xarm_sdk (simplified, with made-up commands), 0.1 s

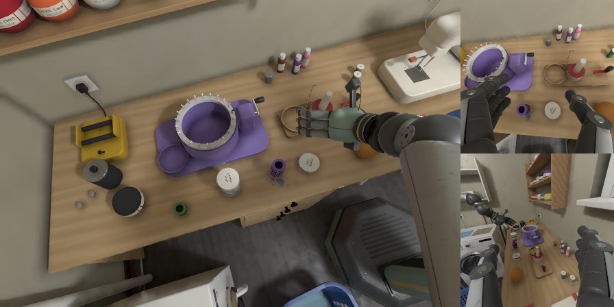R 517 -97 463, 30 95 -7, 95 -30 -1, 126, tips 0 -75 145, 23 74 147, 0 74 147, -23 74 147. L 460 453 305, 68 13 -72, -3 -98 -20, 93, tips 0 57 145, 23 -54 147, 0 -54 147, -23 -54 147. Camera 207 730 834, 39 -4 -92, -27 -96 -7
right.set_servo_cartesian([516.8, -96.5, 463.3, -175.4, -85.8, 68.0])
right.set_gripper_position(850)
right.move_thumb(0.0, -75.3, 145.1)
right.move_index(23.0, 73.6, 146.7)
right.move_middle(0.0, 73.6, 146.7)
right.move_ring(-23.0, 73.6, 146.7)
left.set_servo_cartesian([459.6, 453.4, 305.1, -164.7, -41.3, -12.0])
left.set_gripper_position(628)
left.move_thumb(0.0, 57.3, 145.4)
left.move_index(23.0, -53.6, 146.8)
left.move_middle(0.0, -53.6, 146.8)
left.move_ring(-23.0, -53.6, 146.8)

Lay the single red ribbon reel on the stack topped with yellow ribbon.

right.set_servo_cartesian([517.0, -96.3, 463.3, -175.8, -85.9, 68.5])
left.set_servo_cartesian([450.3, 442.9, 252.8, -165.1, -41.7, -3.0])
left.set_gripper_position(614)
left.move_thumb(0.0, 56.0, 145.2)
left.move_index(23.0, -54.4, 146.3)
left.move_middle(0.0, -54.4, 146.3)
left.move_ring(-23.0, -54.4, 146.3)
